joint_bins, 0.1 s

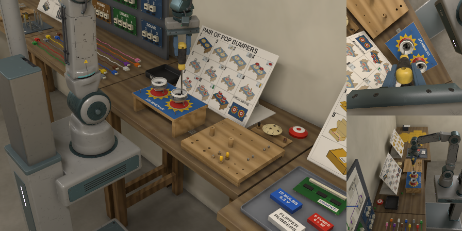R joints 6 -5 -2 111 2 72 111, 418 -48 269, 4 3 -100, -86 51 -2, 31. Torso joints 510. Base. Camera -474 -1009 821, 56 63 -53, 75 -66 1

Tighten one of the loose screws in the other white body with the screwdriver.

126 130 126 126 128 132 84 50 128 128 128 128
